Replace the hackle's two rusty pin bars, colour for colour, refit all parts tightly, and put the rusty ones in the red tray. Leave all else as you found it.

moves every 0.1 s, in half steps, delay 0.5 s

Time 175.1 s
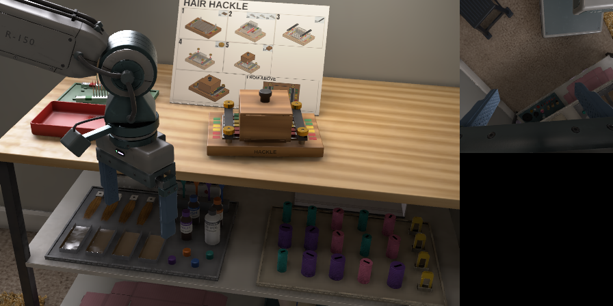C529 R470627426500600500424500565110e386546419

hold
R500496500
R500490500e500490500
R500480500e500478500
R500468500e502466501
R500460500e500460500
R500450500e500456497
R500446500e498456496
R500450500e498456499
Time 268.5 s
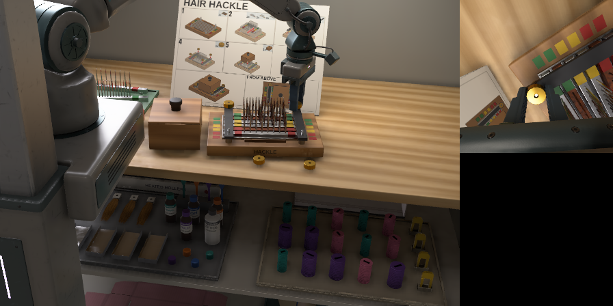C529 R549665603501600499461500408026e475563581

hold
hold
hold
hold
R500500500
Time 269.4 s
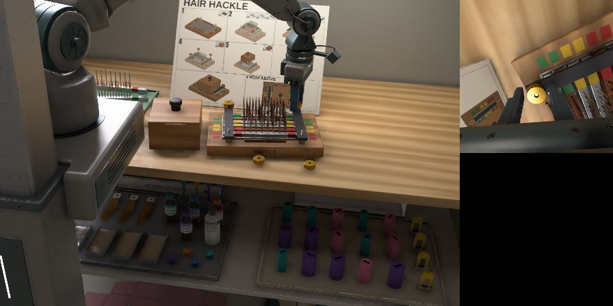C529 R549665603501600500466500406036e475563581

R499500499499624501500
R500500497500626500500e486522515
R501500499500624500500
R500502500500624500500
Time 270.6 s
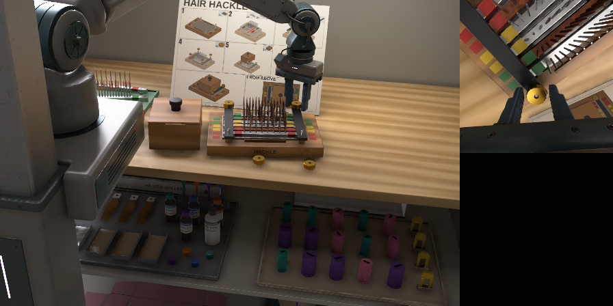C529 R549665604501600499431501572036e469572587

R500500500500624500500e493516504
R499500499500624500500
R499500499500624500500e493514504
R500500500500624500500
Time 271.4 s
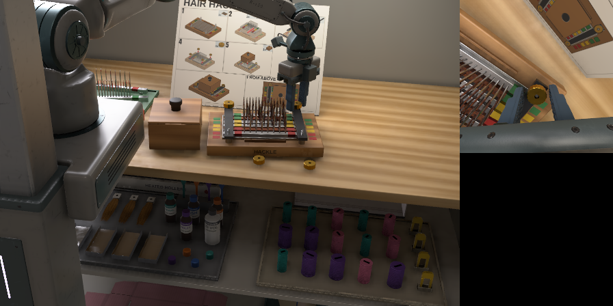C529 R549665604501600499586500551036e466579589

R500500500499618499500
R500498500500574500500
R500500500500528500464
hold
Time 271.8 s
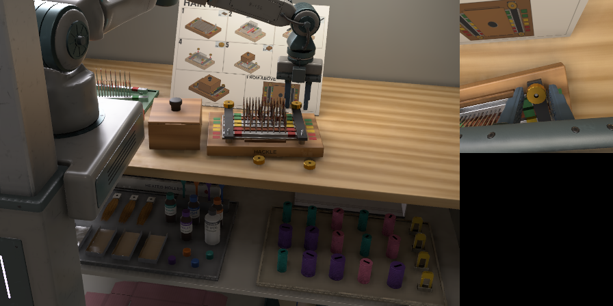C529 R549665603500600499597499475036e465581589

hold
hold
R500500500500492500500
R500500500500450500500e497500500
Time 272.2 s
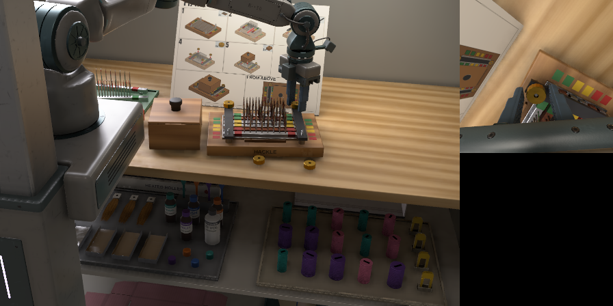C529 R549665604500600499553499415036e465582590

R500500500500404500500
R500500500500380500500e501492499
R500500500501376499500
R500500500501376499500e503492500
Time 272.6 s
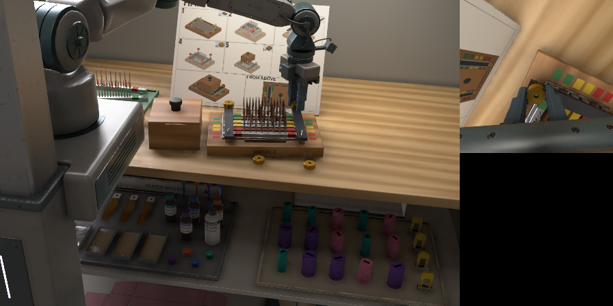C529 R549665604500600499551499414026e465582589

R500500500500376500500
R500500500500376500500e503490497
R499500501500376500500
R497500500500374500500e501488499
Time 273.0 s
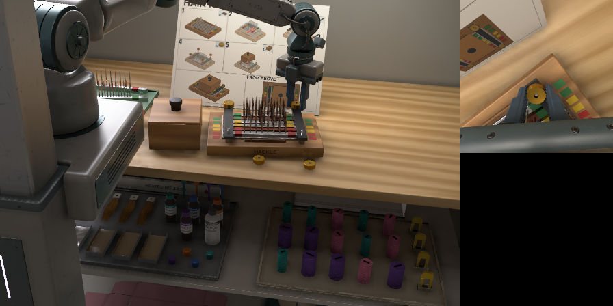C529 R549665603501600499594499465026e465580589

R497500500501374501500
R497500500501376501500
R497500500500376500500e510486495
R497500500500376500500
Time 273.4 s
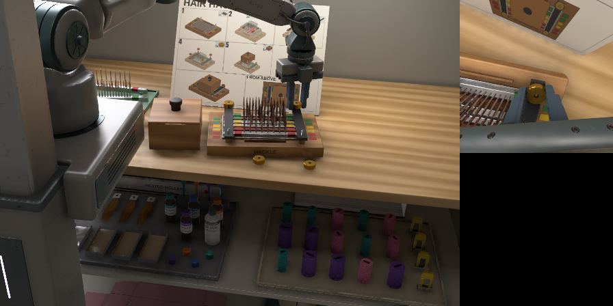C529 R549665603501600499586500551026e466578589

R497500500500376500500e510488495
R499500499499374501500
R499500499499374501500e511484491
R499500499500376500500
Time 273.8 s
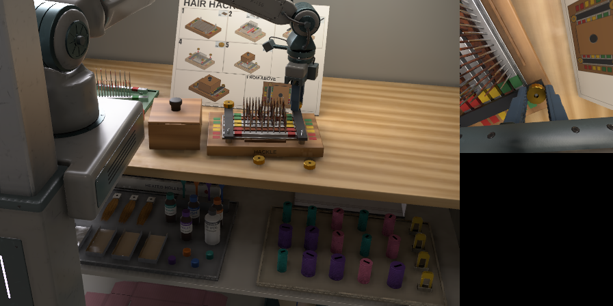C529 R549665603501600499513500599026e468575588

R499500499500376500500e507484493
R499500499500376500500
R499500499500376500500
R499500499500376500500e514480488
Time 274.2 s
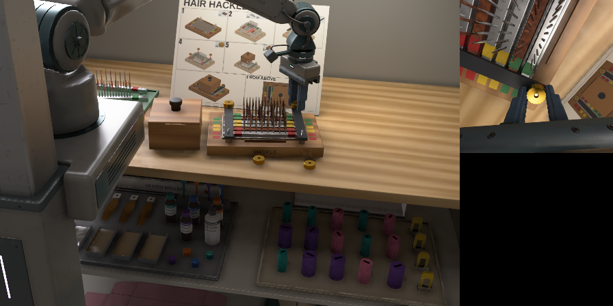C529 R549665604501600499430501571026e470571586

R499500499500376500500
R499498499500376500500e512480487
R500498500500382500500
R500498500500424500500
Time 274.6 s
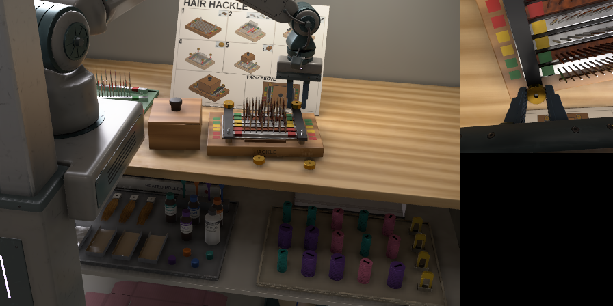C529 R549665604501600499401501490026e472567584

hold
R500498500500496500500
hold
R500498500500500500510
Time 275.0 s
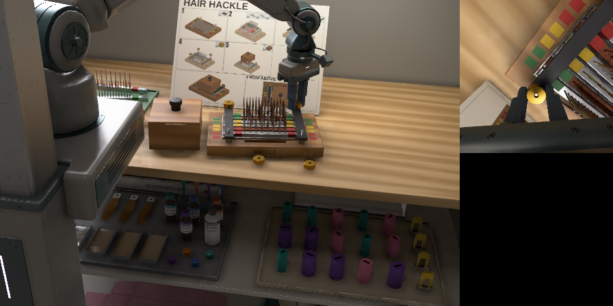C529 R549665603501600499446500416026e475563581

hold
hold
hold
R500502500500508500500
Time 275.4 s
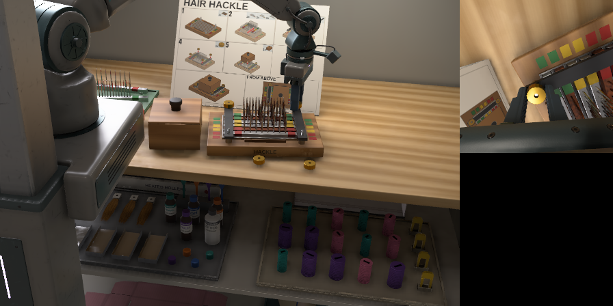C529 R549665603501600499466500406026e475563581

R500502500500550500500e492512509
R500500500500596500500
R500500500500618500500e484524518
R499500499500624500500
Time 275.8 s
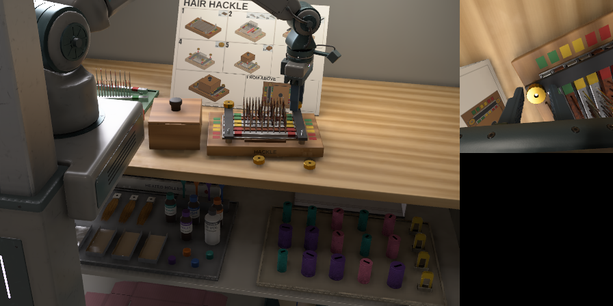C529 R549664603501600499466500406036e475563581

R500500500500624500500
R500500500500624500500e489520512
R500500500500624500500
R499502499500624500500e489522512
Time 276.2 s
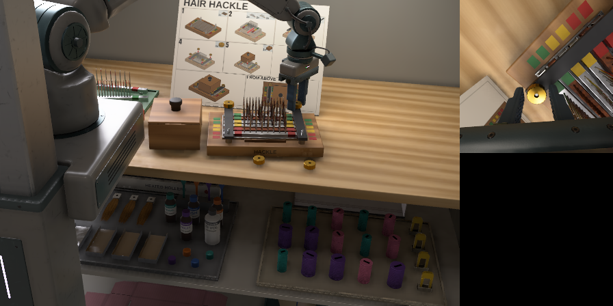C529 R549664603501600499421500439036e473566583

R500500497500624500500
R500500500500624500500e492520509
R500500500500626500500
R500500500501626501500e493522507
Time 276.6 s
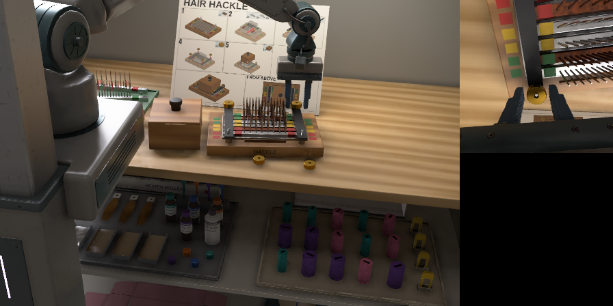C529 R549664603501600499401501513036e471569585

R500500500500624500500
R500502500500624500500
R500500500500624500500e493514504
R500500497500624500500
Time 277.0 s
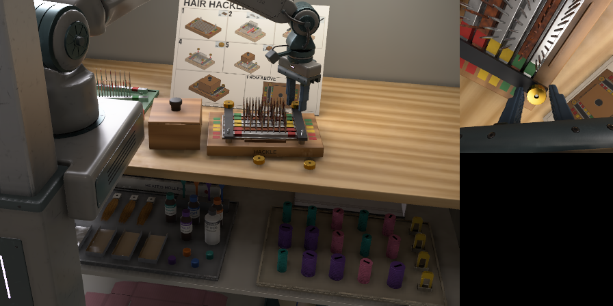C529 R549665603501600499459501591036e468573587

R500500500500624500500e493516504
R500500500500626500500
R500500500500624500500e497514503
R500500500500624500500
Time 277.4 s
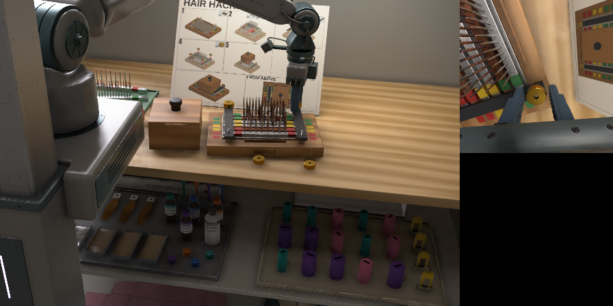C529 R549664603501600499546500589036e467577588

R500500500500624500500e494514503
R500498500500624500500
R499500501500624500500e494512503
R500500500500616500500
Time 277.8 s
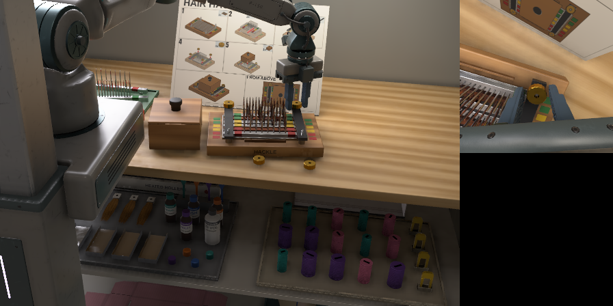C529 R549665603501600499598500520036e466580589

R499500499500576500500
R500498500500530500464
R500500500
hold
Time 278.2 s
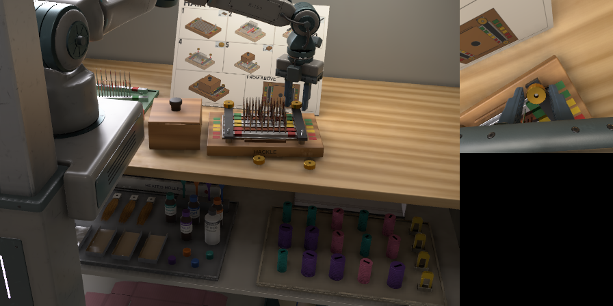C529 R549664604500600499583499445036e465582589

hold
R500500500500492500500
R500500500500450500500e500500500
R500500500500404500500
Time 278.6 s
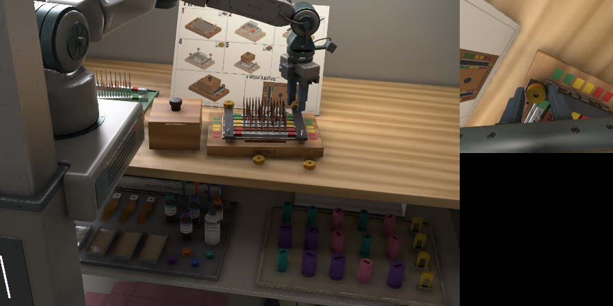C529 R549664604500600500551499414026e465582590

R500500500500380500500e501492499
R500500500500376500500
R500500500500376500500e499492499
R500500500500376500500
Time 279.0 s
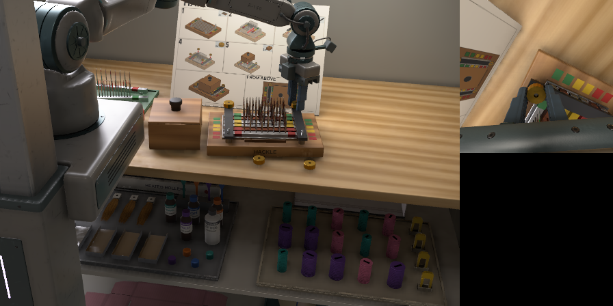C529 R549664603500600500556499417026e465582590

R499500501500376500500
R499500501500374500500e503486497
R499500501501374501500
R497500500501376501500e503490497
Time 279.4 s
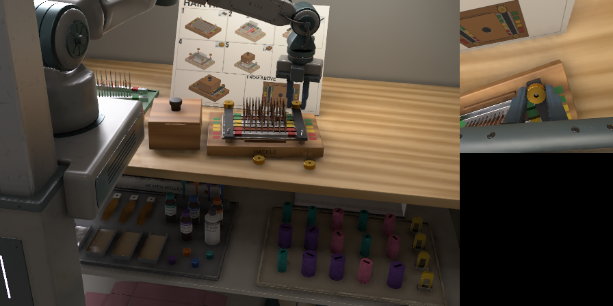C529 R549664603501600499600499498026e466580589

R497500500501376501500
R497500500500376500500
R497500500500376500500e507486496
R497500500500374500500
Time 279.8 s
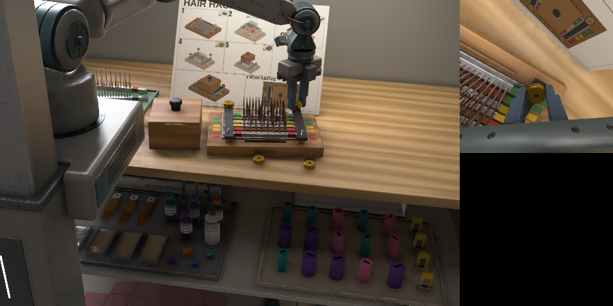C529 R549664603501600499572500570026e466578589

R496500499500374500500
R497500497499376501500e510484493
R497500497499376501500
R499500499499376501500e511486491
